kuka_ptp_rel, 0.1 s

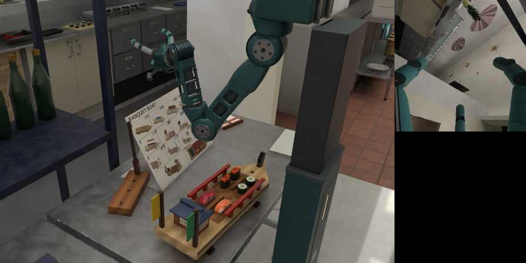R joints -13 25 142 -40 -112 -4, 558 -43 471, 92 -38 13, -4 24 97, 128, tips 0 -72 153, 62 36 153, -62 36 153. Torso joints 723. Base. Camera -339 1011 831, 48 -74 -46, -83 -55 2

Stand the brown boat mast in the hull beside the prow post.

PTP_REL {A1 -1.75, A2 -1.38, A3 0.23, A4 0.23, A5 0.19, A6 -5.38}
GRIP(128.0)
